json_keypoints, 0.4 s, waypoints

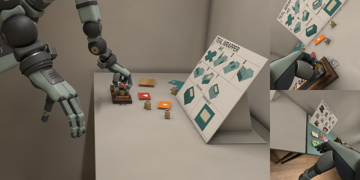R 483 -381 174, 0 0 -100, 94 -34 0, 81, tips 13 -10 103, 18 89 104, 3 90 105, -11 90 102. L 466 245 44, 0 0 -100, -91 -42 0, 14, tips 19 -26 104, 21 -53 105, 4 -52 105, -9 -36 47. Base. Camera 739 -972 461, -17 93 -31, 98 19 4
{"right": {"points": [483.5, -381.2, 294.4, 435.9, -363.5, 174.6, 530.4, -398.1, 174.2], "thumb": [12.5, -10.3, 103.3], "index": [17.8, 89.0, 104.3], "middle": [3.3, 89.6, 105.3], "ring": [-10.6, 89.9, 102.2]}, "left": {"points": [466.0, 244.8, 164.0, 450.3, 237.9, 44.1, 480.9, 252.0, 44.0], "thumb": [19.2, -26.1, 103.8], "index": [21.0, -52.8, 105.3], "middle": [4.2, -51.9, 104.7], "ring": [-8.5, -35.6, 47.3]}, "base": [0.0, 0.0, 0.000]}

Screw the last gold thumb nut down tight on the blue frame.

{"right": {"points": [483.7, -380.6, 295.1, 436.1, -362.9, 175.3, 530.7, -397.2, 174.9]}, "left": {"points": [466.0, 244.1, 163.9, 455.5, 241.1, 43.9, 475.3, 248.1, 43.9], "thumb": [10.3, -51.1, 92.8], "index": [17.9, -38.5, 99.7], "middle": [4.4, -40.9, 99.4], "ring": [-8.5, -36.2, 46.8]}, "base": [-0.8, 0.4, 0.001]}
